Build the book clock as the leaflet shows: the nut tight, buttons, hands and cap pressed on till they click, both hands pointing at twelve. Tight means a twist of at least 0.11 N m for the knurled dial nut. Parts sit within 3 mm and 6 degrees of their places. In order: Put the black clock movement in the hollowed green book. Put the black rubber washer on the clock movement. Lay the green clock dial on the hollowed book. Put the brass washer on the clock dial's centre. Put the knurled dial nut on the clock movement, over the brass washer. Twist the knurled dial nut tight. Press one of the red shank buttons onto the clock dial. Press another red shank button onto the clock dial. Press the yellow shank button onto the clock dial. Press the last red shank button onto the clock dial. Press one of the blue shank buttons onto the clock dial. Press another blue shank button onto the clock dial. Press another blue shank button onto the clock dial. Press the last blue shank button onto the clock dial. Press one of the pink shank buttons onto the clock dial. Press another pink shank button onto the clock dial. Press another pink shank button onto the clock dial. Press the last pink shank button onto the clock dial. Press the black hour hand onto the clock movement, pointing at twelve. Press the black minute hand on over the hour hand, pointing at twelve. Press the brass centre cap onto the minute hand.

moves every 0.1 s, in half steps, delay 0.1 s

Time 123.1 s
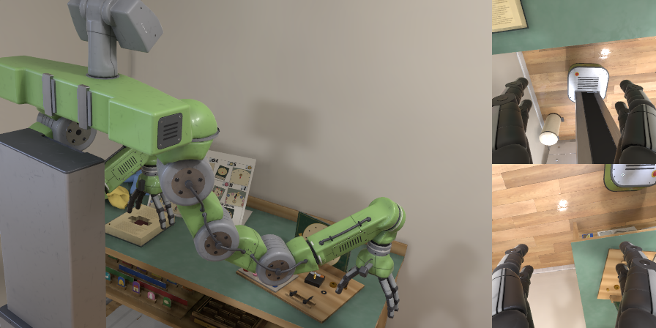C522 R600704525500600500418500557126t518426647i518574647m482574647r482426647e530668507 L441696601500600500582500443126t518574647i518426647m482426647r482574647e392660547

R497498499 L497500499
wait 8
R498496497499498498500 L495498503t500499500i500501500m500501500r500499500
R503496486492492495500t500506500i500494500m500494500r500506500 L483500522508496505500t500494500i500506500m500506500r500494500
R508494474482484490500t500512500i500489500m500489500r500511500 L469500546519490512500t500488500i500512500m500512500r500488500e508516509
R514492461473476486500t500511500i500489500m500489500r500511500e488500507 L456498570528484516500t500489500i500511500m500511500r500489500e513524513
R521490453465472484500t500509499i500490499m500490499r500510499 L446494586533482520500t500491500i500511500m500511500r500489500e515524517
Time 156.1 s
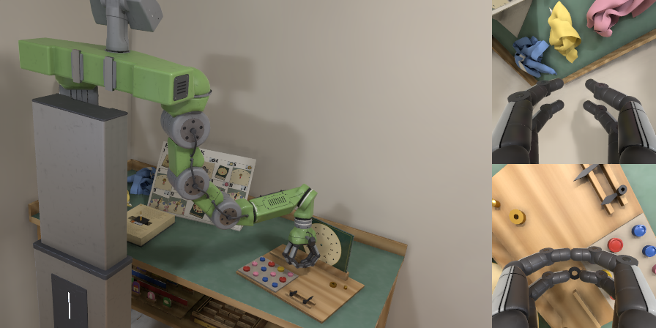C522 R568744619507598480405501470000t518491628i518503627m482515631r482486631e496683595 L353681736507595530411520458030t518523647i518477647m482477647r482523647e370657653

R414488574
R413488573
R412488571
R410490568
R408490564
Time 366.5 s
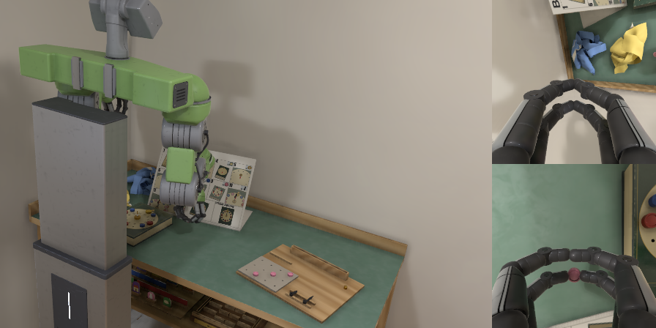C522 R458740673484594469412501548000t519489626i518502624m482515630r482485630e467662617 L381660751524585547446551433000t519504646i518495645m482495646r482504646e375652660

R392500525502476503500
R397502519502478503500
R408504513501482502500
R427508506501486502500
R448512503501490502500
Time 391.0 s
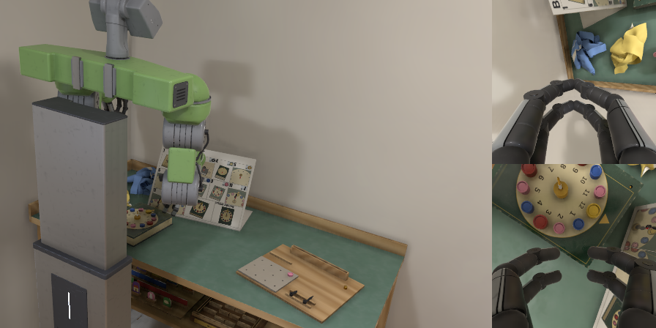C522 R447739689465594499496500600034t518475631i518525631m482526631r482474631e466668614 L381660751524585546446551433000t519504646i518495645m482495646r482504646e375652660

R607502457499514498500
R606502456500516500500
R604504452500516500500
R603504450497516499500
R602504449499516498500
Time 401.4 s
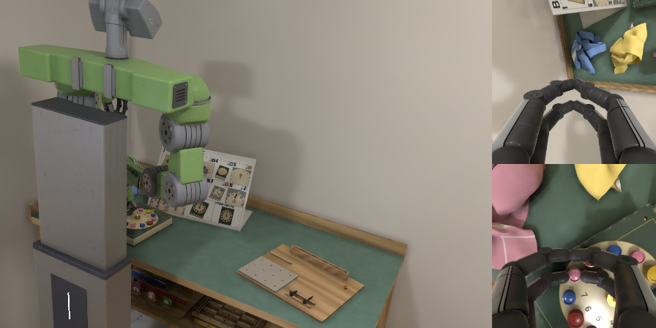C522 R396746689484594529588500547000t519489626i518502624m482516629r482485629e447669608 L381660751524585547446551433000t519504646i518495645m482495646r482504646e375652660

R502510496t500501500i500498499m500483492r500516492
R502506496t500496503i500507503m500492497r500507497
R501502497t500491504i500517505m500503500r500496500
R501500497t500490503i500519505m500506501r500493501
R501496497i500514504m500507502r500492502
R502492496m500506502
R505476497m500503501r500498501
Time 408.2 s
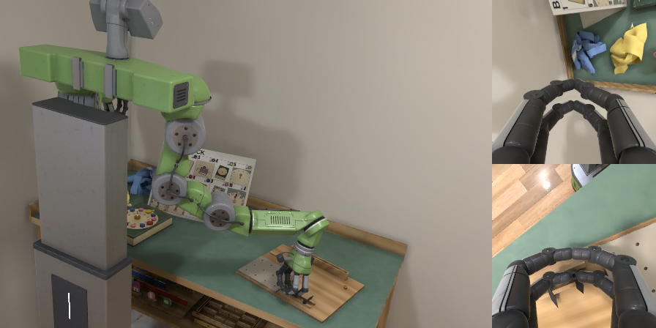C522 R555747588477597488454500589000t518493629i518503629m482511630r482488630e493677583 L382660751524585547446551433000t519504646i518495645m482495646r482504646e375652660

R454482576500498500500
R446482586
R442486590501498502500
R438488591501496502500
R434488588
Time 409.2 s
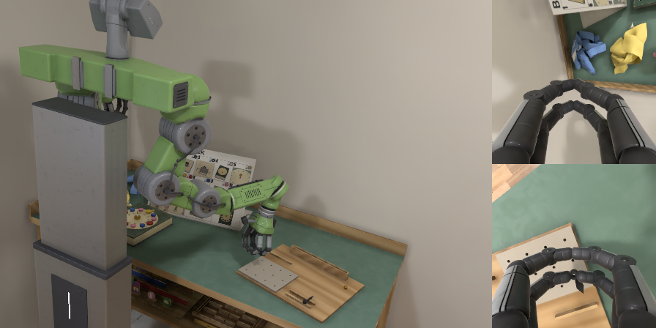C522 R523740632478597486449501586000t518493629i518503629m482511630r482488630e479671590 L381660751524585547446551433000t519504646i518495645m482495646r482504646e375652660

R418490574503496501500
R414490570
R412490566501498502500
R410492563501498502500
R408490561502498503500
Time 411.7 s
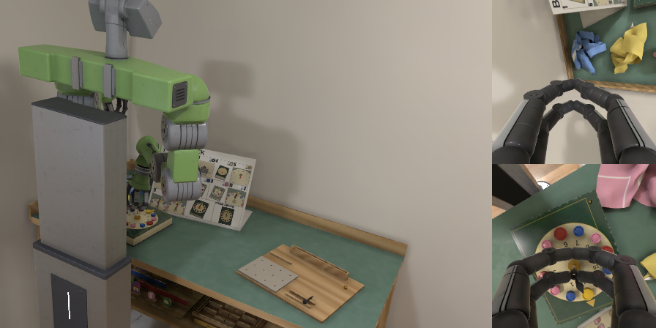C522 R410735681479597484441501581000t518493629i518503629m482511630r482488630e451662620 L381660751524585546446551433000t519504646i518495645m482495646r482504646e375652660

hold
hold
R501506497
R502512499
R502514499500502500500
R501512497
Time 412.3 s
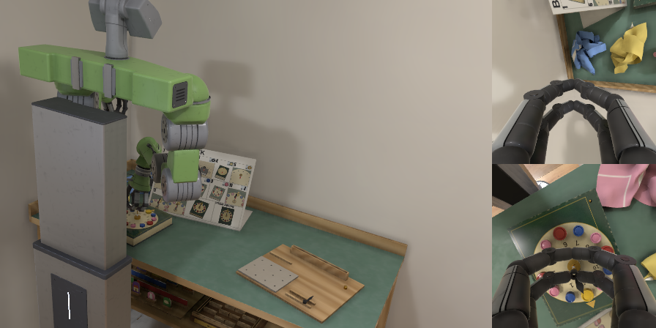C522 R410736681479596484441500581000t518493629i518503629m482511630r482488630e451663620 L381660751524585546446551433000t519504646i518495645m482495646r482504646e375652660

R501508497
R501504497
hold
hold
hold
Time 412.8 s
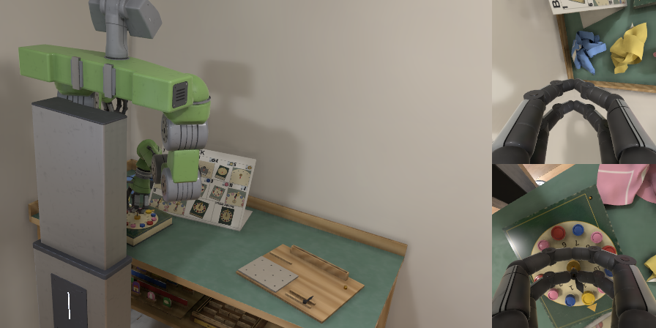C522 R410739681479596484442500581000t518493629i518503629m482511630r482488630e451663620 L381660751524585546446551433000t519504646i518495645m482495646r482504646e375652660

hold
hold
R502498496
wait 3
R501504497
R501510497
R501512497
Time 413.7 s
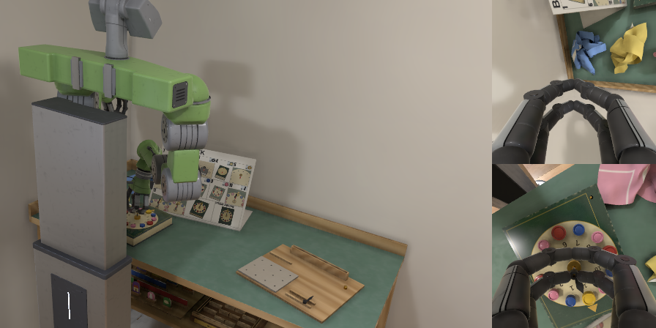C522 R411739681479596484442501581000t518493629i518503629m482511630r482488630e451664620 L381660751524585546446551433000t519504646i518495645m482495646r482504646e375652660

R501510497
R501506497
R501504497
hold
hold
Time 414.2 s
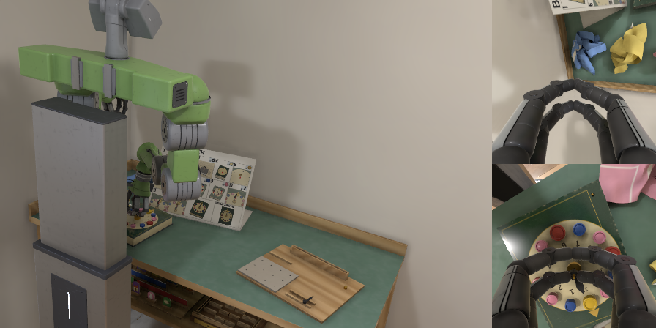C522 R411742681479596484442501581000t518493629i518503629m482511630r482488630e451665620 L381660751524585546446551433000t519504646i518495645m482495646r482504646e375652660

hold
R501504497
R501508497
R501512497
R501514497
R501510497r500517490
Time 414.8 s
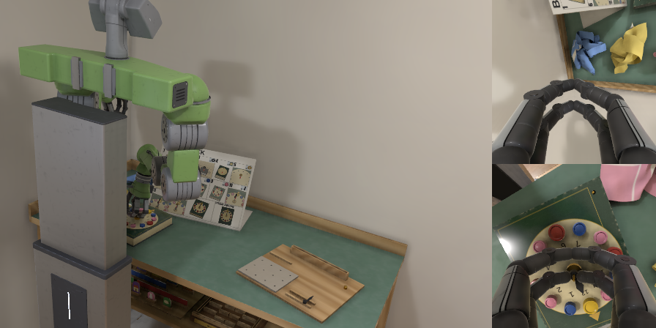C522 R411743681479596484441500581000t518493629i518503629m482511630r482488629e451665620 L381660751524585546446551433000t519504646i518495645m482495646r482504646e375652660

hold
hold
hold
R502504496t500508494i500487490m500485491r500515492
R502502496t500499499i500499497m500495497r500506497
R501500497t500490502i500513501m500506501r500495501
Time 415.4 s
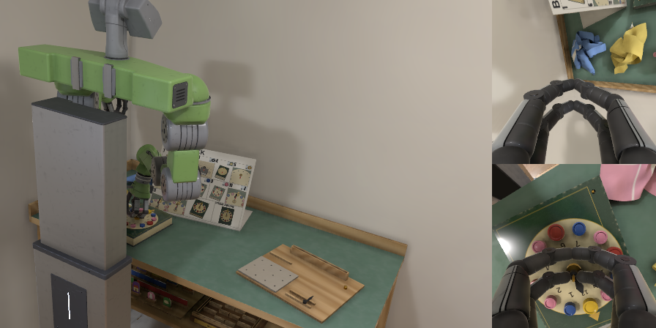C522 R411744681479597485442500581000t518493629i518503629m482511629r482487629e451665620 L381660751524585546446551433000t519504646i518495645m482495646r482504646e375652660

R502498496t500486501i500518501m500511501r500491501
R501494497t500489501i500516502m500511501r500490502
R501488497m500507501r500494501
R502466496m500502500r500498500
R510448494i500501500
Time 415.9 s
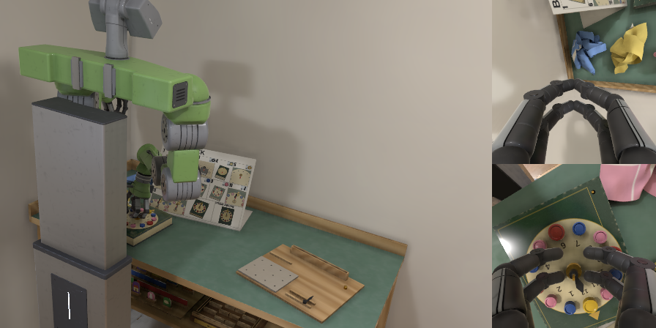C522 R411743681479596484442500581025t518479630i518520630m482521630r482478631e451665620 L381660751524585546446551433000t519504646i518495645m482495646r482504646e375652660

R546456491500498500500
R587476486
R610490481
R614496476500498500500
R615500474
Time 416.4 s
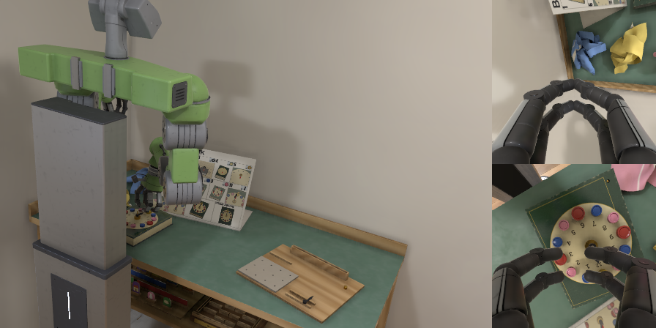C522 R429734678478596485441500581027t518479630i518521630m482522630r482478630e460663612 L381660751524585546446551433000t519504646i518495645m482495646r482504646e375652660

R613502470499498498500
R612502469
R612504466499496498500
R611506460
R610504458
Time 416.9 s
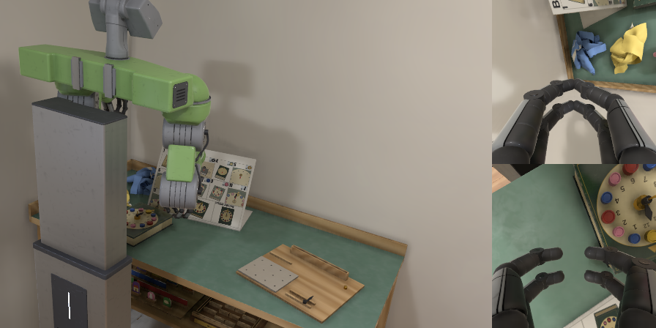C522 R458735671479596484439499579027t518479630i518521630m482522630r482478630e469664603 L381660751524585546446551433000t519504646i518495645m482495646r482504646e375652660

R608504455499498498500
R608506450
R606508447499498498500
R603506446499496498500
R601506442
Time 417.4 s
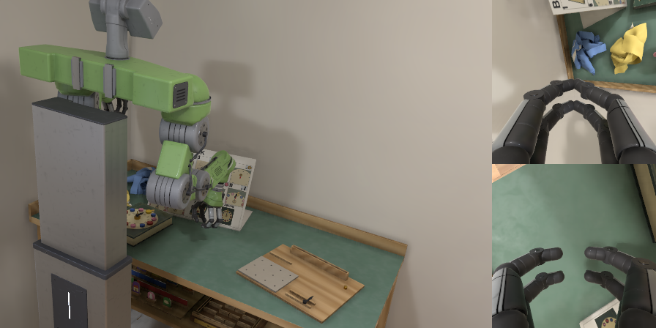C522 R486736658479596484438499578027t518479630i518521630m482522630r482478630e474665596 L381660751524585546446551433000t519504646i518495645m482495646r482504646e375652660

R600508438
R597508433499498498500
R595508429
R593508426499496498500
R591508425
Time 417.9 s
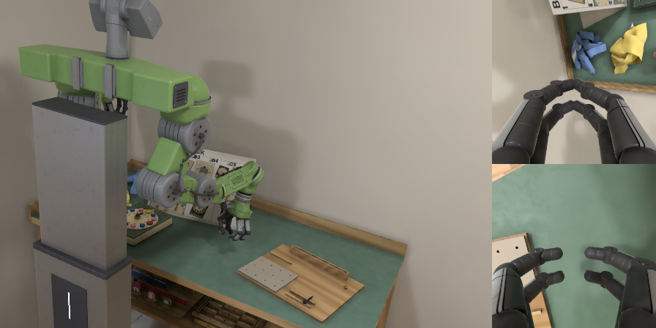C522 R512738642479596484437499577027t518479630i518521630m482522630r482478630e478667592 L381660751524585546446551433000t519504646i518495645m482495646r482504646e375652660

R588508422
R585510419501498497500
R583510416
R579508414498496497500
R577508410
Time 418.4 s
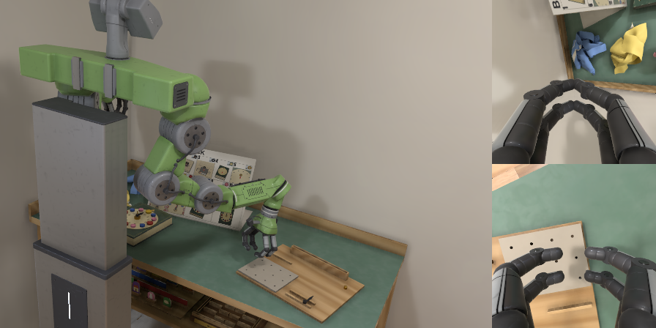C522 R534740622479597484435499576027t518479630i518521630m482522630r482478630e484670589 L381660751524585546446551433000t519504646i518495645m482495646r482504646e375652660

R574510409499498498500
R572512406499498498500
R569512405
R566512403499498498500
R561512403499496498500
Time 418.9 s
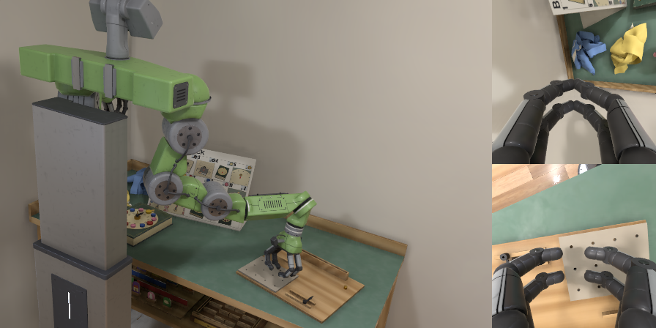C522 R553743598479596483434499575027t518479630i518521630m482522630r482478630e494673586 L382660751524585546446551433000t519504646i518495645m482495646r482504646e375652660

R557514408
R549514415
R536514432
R524514451498498497500
R514508473
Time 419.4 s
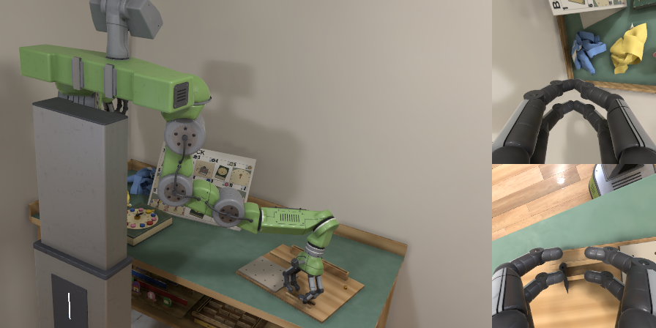C522 R566747577480596483433499574027t518479630i518521630m482522630r482478630e503674581 L382660751524585546446551433000t519504646i518495645m482495646r482504646e375652660

hold
hold
hold
hold
R499500498
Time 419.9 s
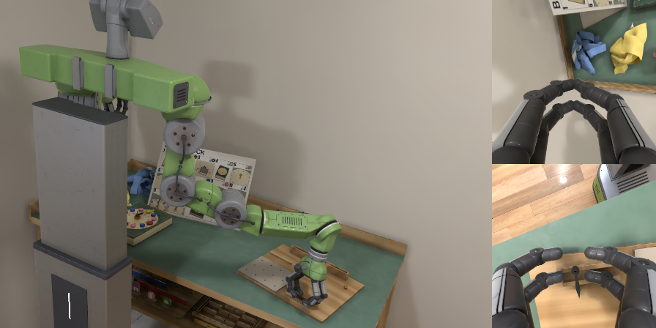C522 R567748575481597482432500573027t518479630i518521630m482522630r482478630e503675581 L382660751524585547446551433000t519504646i518495645m482495646r482504646e375652660

R497500499
hold
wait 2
R498512501t500505500i500495500m500495500r500505500
R498522501
R497520499t500504500i500495500m500495500
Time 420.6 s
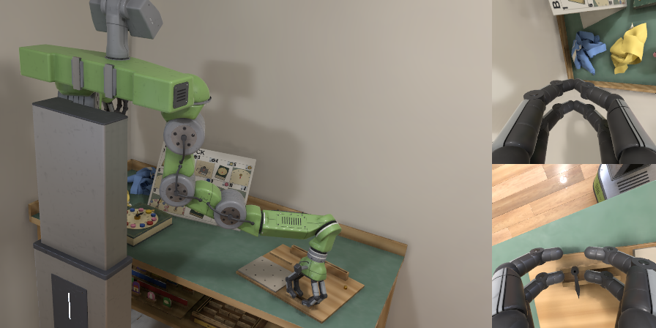C522 R567750575481597482432500573022t518481630i518519630m482519630r482480630e503675581 L382660751524585547446551433000t519504646i518495645m482495646r482504646e375652660

R499510498t500503500i500495500m500495500r500505500
R499504498i500495500m500495500
Rt500503500i500495500m500495500r500505500
R497500499t500503500i500495500m500495500r500504500
Rt500504500i500495500m500501500r500499500
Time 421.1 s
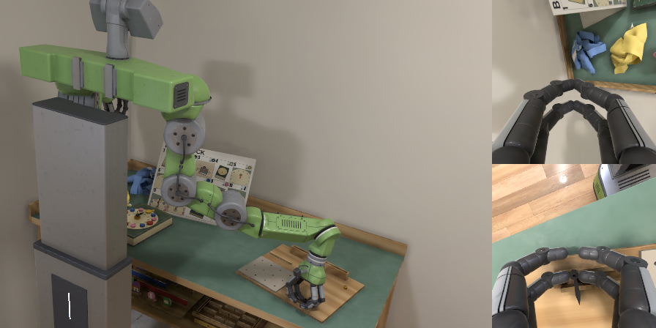C522 R567752575481597482432500573010t518486631i518512631m482513630r482487630e503676581 L382660751524585547446551433000t519504646i518495645m482495646r482504646e375652660

Rt500504500i500495500m500501500r500499500
R499500498t500504500i500495500
Rt500504500i500496500
R499498498t500504500
R499492498t500504500
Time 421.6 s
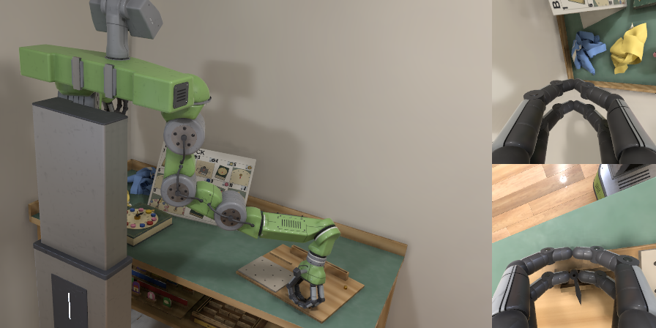C522 R567752575481597482432500573000t518492631i518506631m482513630r482486630e503676581 L382660751524585546446551433000t519504646i518495645m482495646r482504646e375652660

R499486498t500500498i500497498m500498499r500502499
R499482498t500504496i500491494m500492496r500508496
R499482498t500508493i500485489m500486492r500514492
R497488499t500511493i500483488m500483490r500517490
Rt500510493
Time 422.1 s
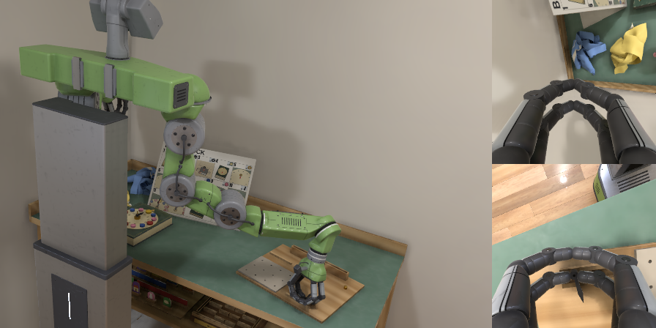C522 R567749575481597482432500573000t518493630i518504630m482511629r482488629e503675581 L382660751524585547446551433000t519504646i518495645m482495646r482504646e375652660

hold
hold
hold
R493492520
R486484543
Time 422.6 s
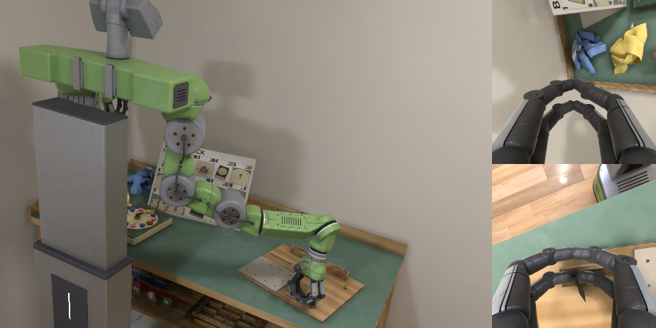C522 R567748575481597482432500573000t518493629i518504629m482511630r482488629e503675581 L382660751524585546446551433000t519504646i518495645m482495646r482504646e375652660

R475482568
R469484586
R464486596
R460486601
R455488601501502502500
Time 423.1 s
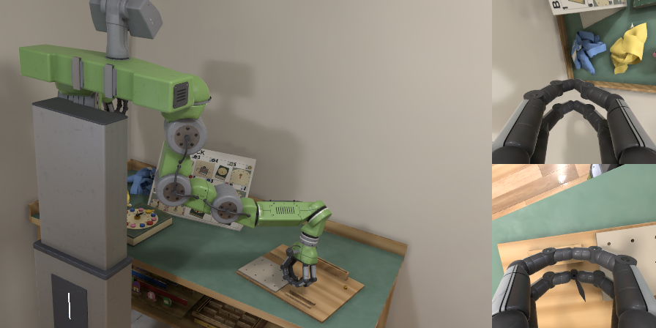C522 R561744594482597482432501573000t518493629i518504629m482511630r482488629e498673587 L382660751524585547446551433000t519504646i518495645m482495646r482504646e375652660

R453488600
R449488598
R445488595
R440490594
R439490592
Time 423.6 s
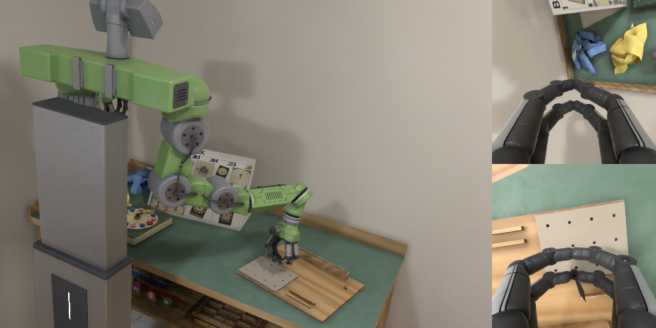C522 R548741621481597482433501574000t518493629i518504629m482511630r482488629e493670594 L382660751524585547446551433000t519504646i518495645m482495646r482504646e375652660

R435490590
R431490588
R426490583503502501500
R421490579
R418490574
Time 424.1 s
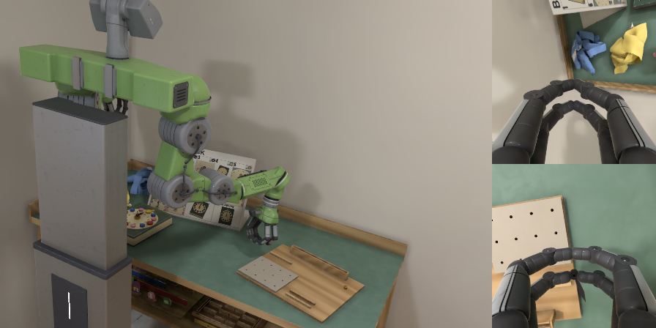C522 R531739645482597482433501574000t518493629i518504629m482511630r482488629e489666601 L382660751524585546446551433000t519504646i518495645m482495646r482504646e375652660

R414490570
R412492566
R408492561
R405490556
R402492551501502502500
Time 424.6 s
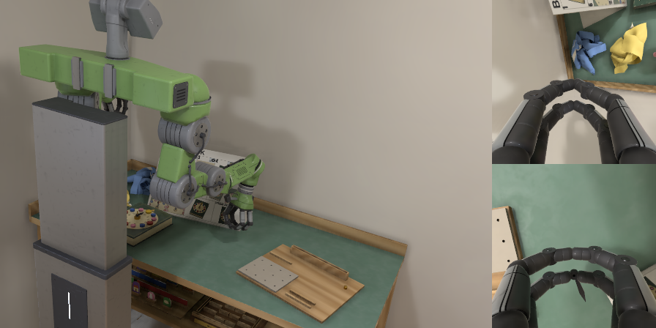C522 R505736665482597482433501574000t518493629i518504629m482511630r482488629e481663608 L381660751524585546446551433000t519504646i518495645m482495646r482504646e375652660

R399492546
R398492540
R395492535
R393494531
R393494527
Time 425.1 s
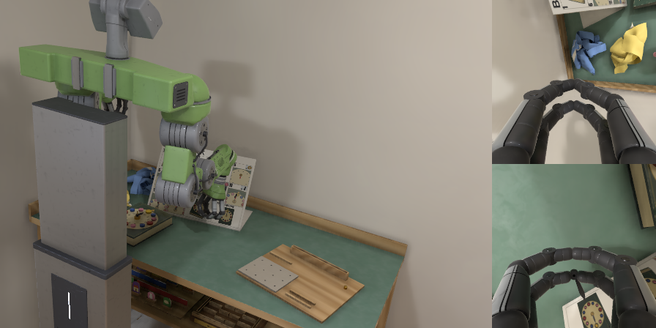C522 R481735675482597482434501575000t518493629i518504629m482511630r482488629e475661612 L381660751524585546446551433000t519504646i518495645m482495646r482504646e375652660

R391494520
R391494516
R392496513501502502500
R392496506
R390496503
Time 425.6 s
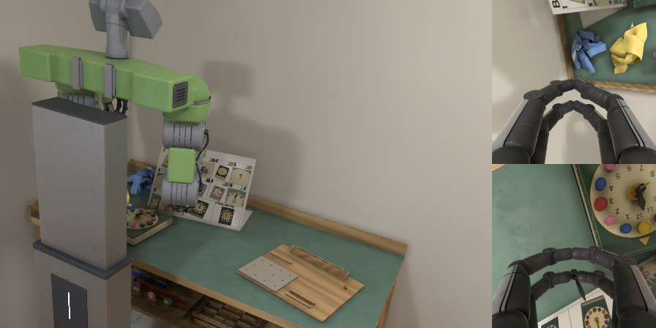C522 R451734681482597482434501575000t518493629i518504629m482511630r482488629e465659616 L381660751524585546446551433000t519504646i518495645m482495646r482504646e375652660

R391498500
R391498497
R397500496
R410502493
R429506491
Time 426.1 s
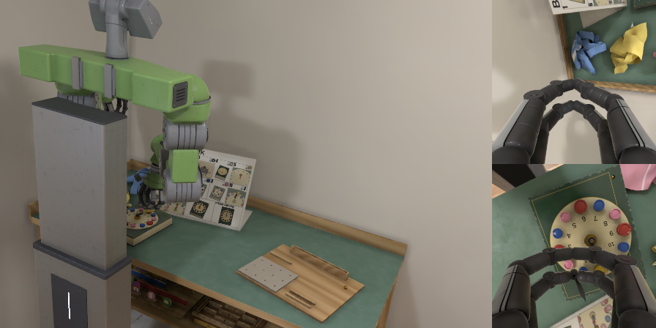C522 R420734682482597483434501575000t518493629i518504629m482511630r482488629e453658620 L381660751524585546446551433000t519504646i518495645m482495646r482504646e375652660

R449506493
R475504494
R493500497
hold
hold
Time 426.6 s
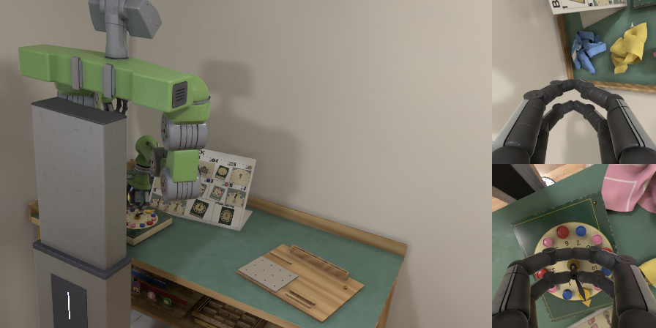C522 R411735681481597483434501575000t518493629i518504629m482511630r482488629e450658621 L381660751524585546446551433000t519504646i518495645m482495646r482504646e375652660

hold
hold
hold
R502498496
hold
hold
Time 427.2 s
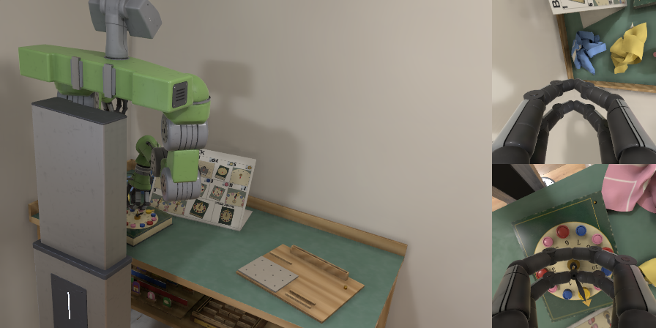C522 R411735681481597483434500575000t518493629i518504629m482511630r482488629e450658621 L381660751524585546446551433000t519504646i518495645m482495646r482504646e375652660

hold
R501506497500506500500
R501512497500508500500
R501514497500506500500
R501510497
